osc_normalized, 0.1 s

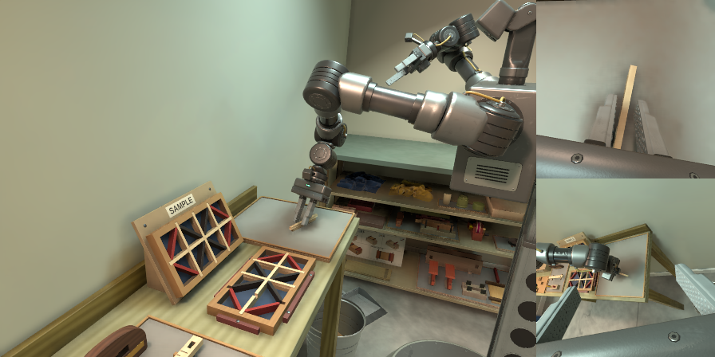R 392 -109 452, 56 60 -58, 42 -80 -42, 110. L 504 302 31, 7 48 -88, 99 -15 0, 22. Camera 32 1214 509, 52 -79 -32, -83 -55 2

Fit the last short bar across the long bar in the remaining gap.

[0.000, 0.000, 0.000, 0.000, 0.000, 0.000, -1.00, 0.000, 0.000, 0.000, 0.000, 0.000, 0.000, 1.00]
